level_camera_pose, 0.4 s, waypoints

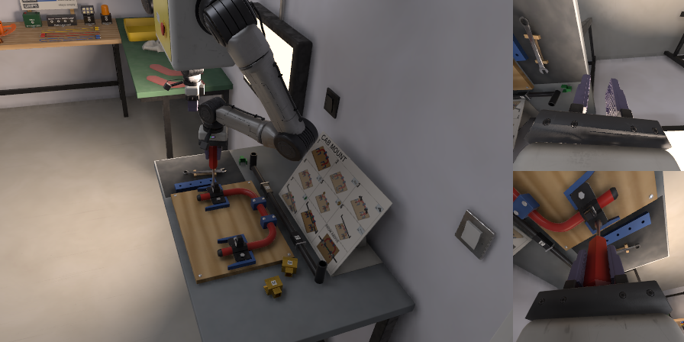R -106 804 1207, 0 100 -1, -100 0 1, 29. L -218 786 1530, 0 100 -1, -9 1 100, 28. Base. Camera 993, 3 58 81, 100 -6 0
R474701552500600499400500501029 L446697632500600499491501600028 B500500500

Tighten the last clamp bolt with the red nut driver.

R474701552499600500426499568000
